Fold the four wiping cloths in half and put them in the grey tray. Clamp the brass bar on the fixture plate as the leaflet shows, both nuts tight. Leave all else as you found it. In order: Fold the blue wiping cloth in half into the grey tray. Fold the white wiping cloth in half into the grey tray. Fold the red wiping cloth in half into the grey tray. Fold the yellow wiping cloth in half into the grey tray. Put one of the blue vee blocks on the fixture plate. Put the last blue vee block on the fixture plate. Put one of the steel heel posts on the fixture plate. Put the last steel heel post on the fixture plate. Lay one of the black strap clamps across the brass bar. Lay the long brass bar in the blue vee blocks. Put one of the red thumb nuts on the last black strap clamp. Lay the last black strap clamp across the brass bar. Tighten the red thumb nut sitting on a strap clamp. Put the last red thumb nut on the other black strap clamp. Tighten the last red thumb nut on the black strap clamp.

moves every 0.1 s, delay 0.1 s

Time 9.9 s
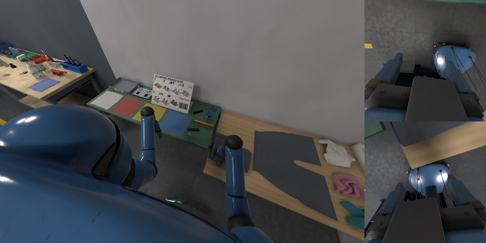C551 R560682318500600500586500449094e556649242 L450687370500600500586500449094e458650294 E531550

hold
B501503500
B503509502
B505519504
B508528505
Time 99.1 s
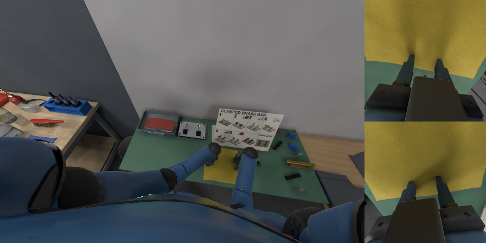C555 R596721309500600500514500599045e559653239 L547721317500600500486500401045e483644272 E509554

R500500500500500500504 L500502500500500500504
R500500500500500500510
hold
R500500500500500500495 L500501500500500500495
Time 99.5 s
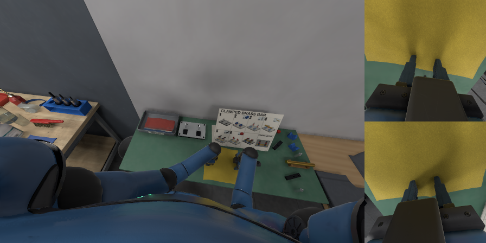C554 R596721309500600500514500599040e559653239 L547721317500600500486500401039e483644273 E509554

hold
L500502500500500500494
hold
hold
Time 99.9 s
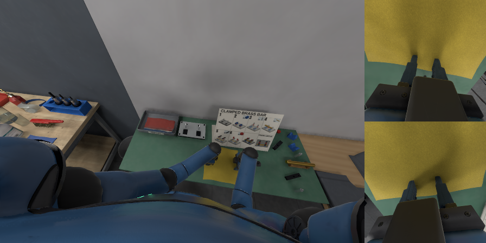C555 R595721309500600500514500599035e559653239 L547721317500600500486500401034e483644272 E509554

hold
R500501501500500500494 L499501500500500500494
hold
hold
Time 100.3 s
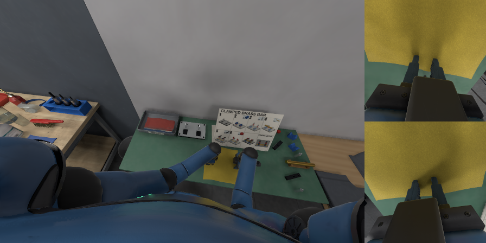C555 R595721309500600500514500599027e559653239 L547721317500600500486500401028e483644272 E509554

R500500500500500500494 L500502500500500500494
hold
hold
hold
R501500501500500500495 L499501500500500500493
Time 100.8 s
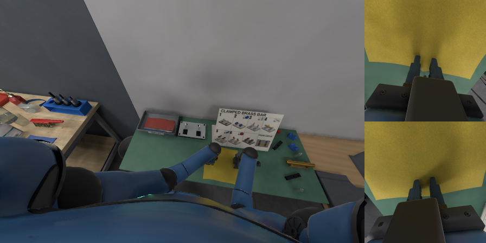C555 R595721309500600500514500599021e559653239 L547721317500600500486500401022e483644272 E509554

hold
R500500500
hold
hold
R500500500500500500494 L500502499500500500495
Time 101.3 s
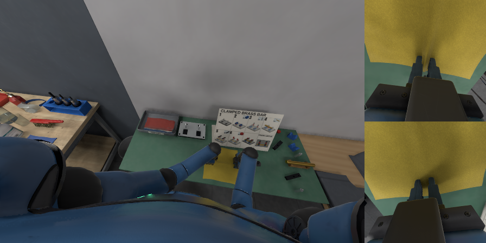C555 R595721309500600500514500599016e559653239 L547721317500600500486500401015e483644272 E509554

hold
L499502499
hold
R500500500500500500497 L499502499499501500496
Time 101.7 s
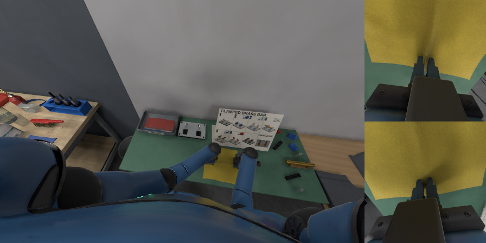C555 R596721309500600500514500599010e559653239 L547721317500600501486501401011e483644272 E509554

hold
L499502499500500500503
hold
hold
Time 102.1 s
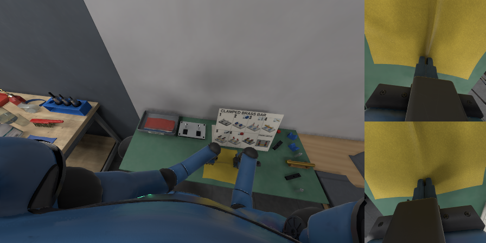C555 R596721309500600500514500599005e559653239 L547721317501600501486501401005e482644272 E509554

R500500500500500500495 L499502499499500501495
hold
hold
L499501499500500500500
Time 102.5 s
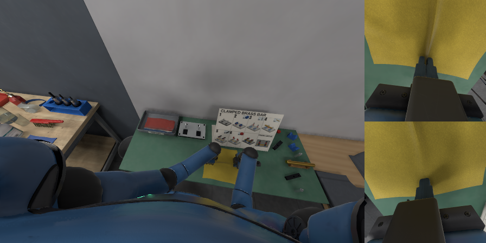C555 R595721309501600500514500599000e559653239 L547721317500600500486500401005e483644272 E509554

hold
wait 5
R500498500
R500496500500500500510
R501493500500500500506
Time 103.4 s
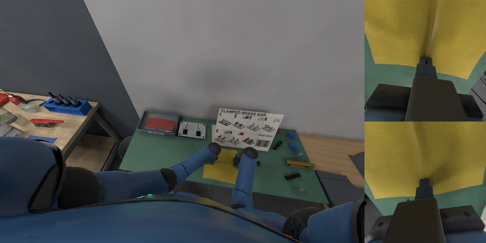C555 R595721309500600500514500599000e559653239 L547721316500600500486500401002e483644272 E509554

R501492500500500500514
R501495499
R501498499500500500526
R502499500
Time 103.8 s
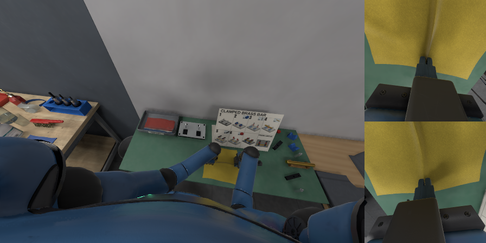C555 R596718309500600500514500599002e559653238 L547721316500600500486500401002e483644272 E509554

R502499500500500500531
R502500499
R502500499500500500513
R502500499
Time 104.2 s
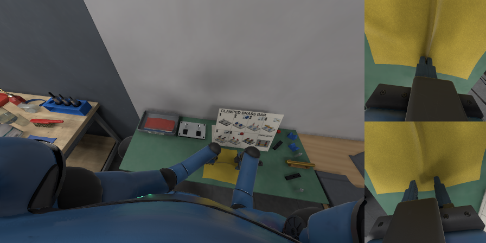C555 R597718309500600500514500599037e559653239 L547721316500600500486500401002e483644272 E509554

R501501500
R501503500
R500504500
R500505500
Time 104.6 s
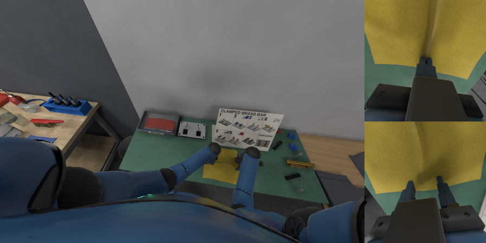C555 R597719309500600500514500599048e559653239 L547721316500600500486500401002e483644272 E509554

R500506500500500500503
R500505500
R500503500
hold
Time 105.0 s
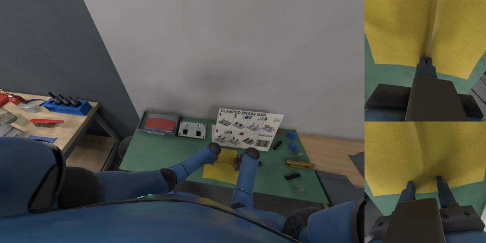C555 R598721309500600500514500599049e559653239 L547721316500600500486500401002e483644272 E509554

R500501499500500500497
hold
hold
hold
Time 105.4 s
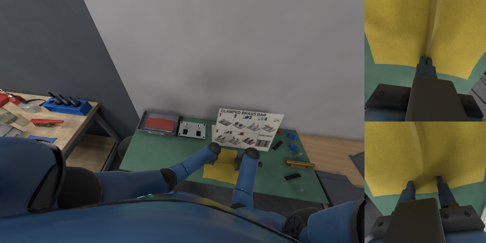C555 R598721309501600500514500599048e559653239 L547721317500600500486500401002e483644272 E509554

R500501500500500500497
hold
R500501500500500500494
hold
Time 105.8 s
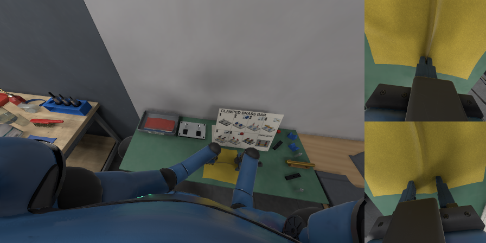C555 R598721309501600500514500599040e559653239 L547721317500600500486500401002e483644272 E509554

R499501500500500500495
hold
hold
R500501500500500501495
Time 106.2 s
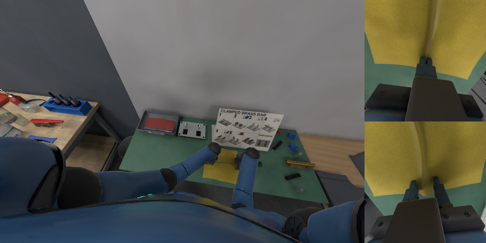C555 R598721309501600500514500599035e559653239 L547721317500600500486500401002e483644272 E509554

hold
hold
R500501500500500500495
hold
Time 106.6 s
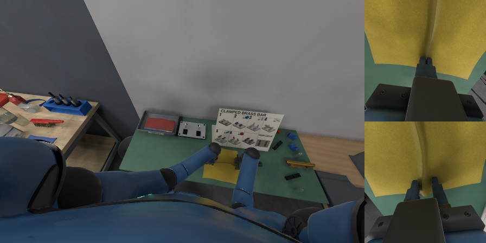C555 R598721309500600500514500599025e560653239 L547721317500600500486500401002e483644272 E509554

R500501500500500500495
hold
R499501500500500500495
hold
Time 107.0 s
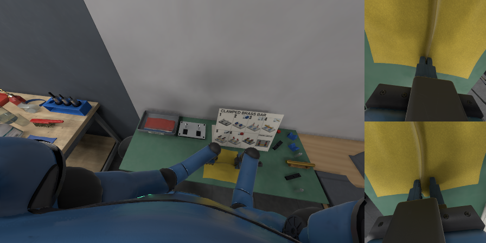C555 R598721309500600500514500599016e560653239 L547721317500600500486500401002e483644272 E509554

hold
R500501499500500500495
hold
hold
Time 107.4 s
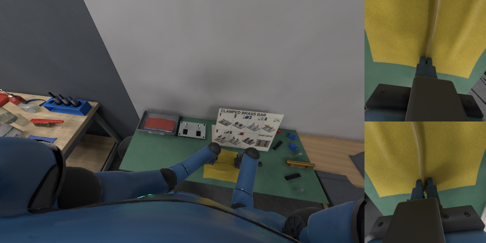C555 R598721309500600500514500599011e559653239 L547721317500600500486500401002e483644272 E509554

R500501500500500500497
R500501500500500500497
R500501500500500500497
hold
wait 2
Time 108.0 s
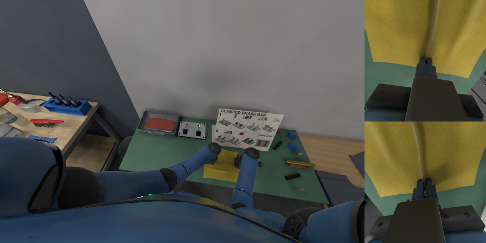C555 R598721309501600500514500599007e559653239 L547721317500600500486500401002e483644272 E509554

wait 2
R500503498
hold
R500503499500500500490
hold
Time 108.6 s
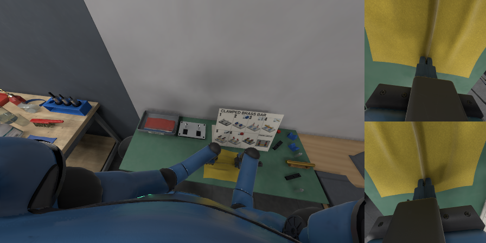C555 R598721309501600501514499599003e559653239 L547721317500600500486500401002e483644272 E509554

hold
hold
hold
hold
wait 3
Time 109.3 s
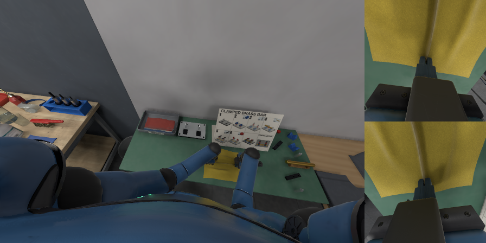C555 R598721309501600501514499599002e559653239 L547721316500600500486500401002e483644272 E509554

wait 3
R500501498 L499499500
R500498498 L499496500
R500494498 L500492500
R500489498 L500487500501500500500
R500484500501500500500 L500483500
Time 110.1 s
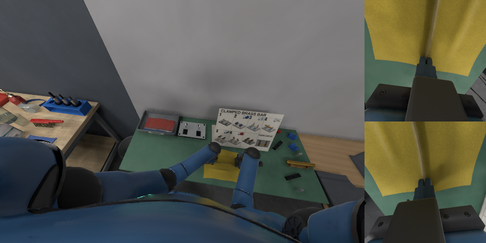C555 R597719309501600501514499599002e559653238 L547719316500600500486500401002e482644272 E509554

R500481500 L500481500501500500500
R500480500501501500500 L500481500501500500500
R500480501 L500481500501500500500
R500480501501500500500 L500481501501500500500
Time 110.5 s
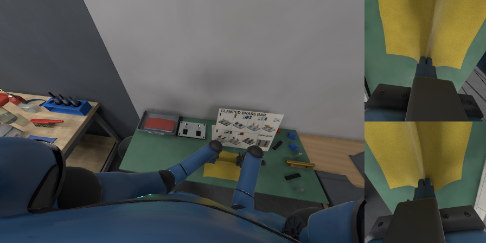C555 R597712309500600502515498599002e559653238 L547712316501600502486502401002e481645271 E509554

R500481501 L500481501501500500500
R500481500501500500500 L500481500501500500500
R500480500 L500481500502500500500
R500481501502500499500 L500481501
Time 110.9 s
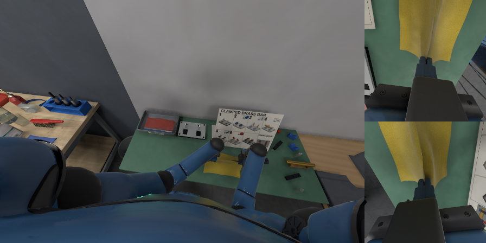C555 R597703309501600503515497599002e558653237 L547703317501600503486503401002e480645270 E509554

R500481502503500499500 L499480502502501500500
R499480503503500500500 L499480504503500500500
R499480505504500500500 L499480505504500500500
R499480507505500499500 L499480507506500499500
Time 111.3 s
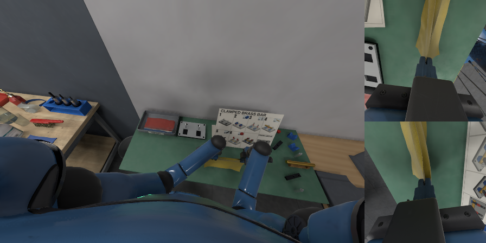C555 R597694310501600507515493599002e558653237 L546694318502600507485507401002e480646269 E509554

R498480508506500499500 L498480507506500499500
R498479508507500499500 L498480508506500499500
R498479508507500499500 L498479508507500499500
R499482507506500499500 L498481507506500500500
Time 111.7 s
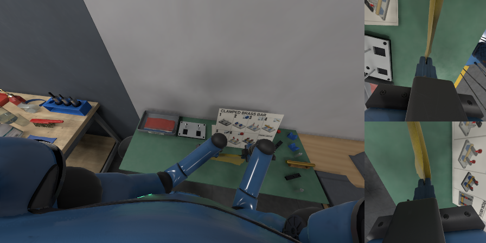C555 R596685313503599516514484598002e558653237 L546686321503599515485515402002e479646269 E509554

R499485506505500499500 L499485506505500500500
R499489505 L500489505504500500500
R500493503502500500500 L499493503503500500500
R500496501
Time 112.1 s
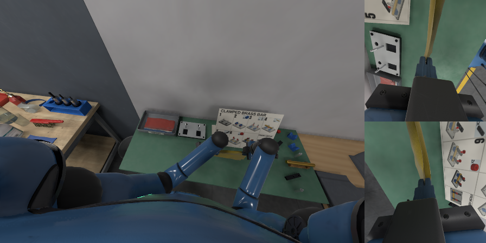C555 R596679316504597523514477596002e559653238 L545679324504597523485523404002e479646269 E509554

L500499500
hold
R500500500
hold
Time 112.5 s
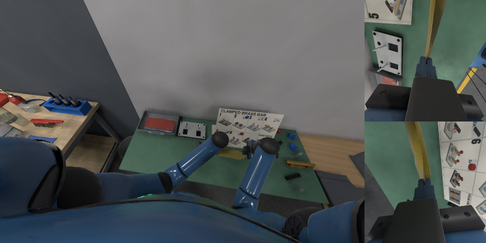C555 R596678316504597524514476596002e559653238 L545678324504597524485524404002e479646269 E509554

hold
hold
hold
hold
